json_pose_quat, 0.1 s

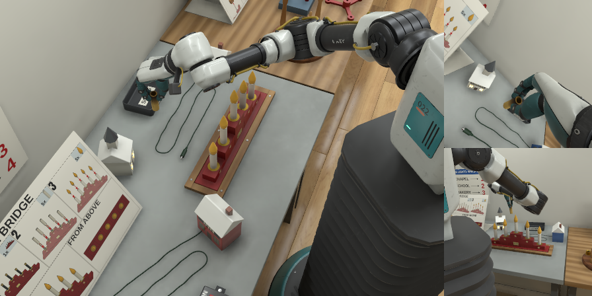R 442 -528 216, 1 -11 -99, 79 -61 8, 11, tips 15 33 124, 24 57 125, 6 59 125, -10 43 56, -22 42 51. Base. Camera 663 375 1236, -25 -53 -81, -91 42 0
{"arm": {"position": [0.442, -0.528, 0.216], "rotation": [0.054, 0.897, 0.439, -0.019], "gripper": 0.011, "thumb": [0.015, 0.033, 0.124], "index": [0.024, 0.057, 0.125], "middle": [0.006, 0.059, 0.125], "ring": [-0.010, 0.043, 0.056], "little": [-0.022, 0.042, 0.051]}, "base": [0.000, 0.000, 0.000]}

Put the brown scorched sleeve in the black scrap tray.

{"arm": {"position": [0.433, -0.584, 0.206], "rotation": [0.041, 0.914, 0.403, -0.031], "gripper": 0.000, "thumb": [0.017, 0.050, 0.119], "index": [0.022, 0.050, 0.123], "middle": [0.005, 0.049, 0.121], "ring": [-0.011, 0.042, 0.056], "little": [-0.021, 0.041, 0.052]}}
